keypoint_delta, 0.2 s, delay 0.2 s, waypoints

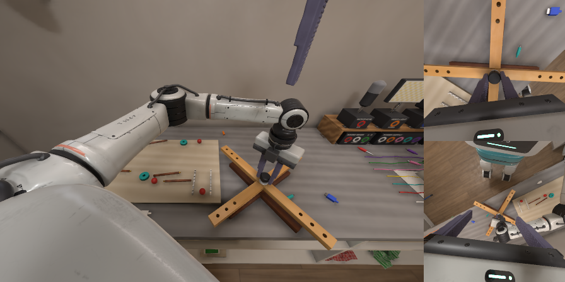R 170 54 165, 0 100 0, -81 0 58, 128. L 194 431 309, 0 100 0, 73 0 -69, 35. Base. Head 36 40. Camera 528, 0 64 76, 100 0 0

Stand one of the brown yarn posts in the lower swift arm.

R500500500 L500501500509500490491501509 B500500501 E502500
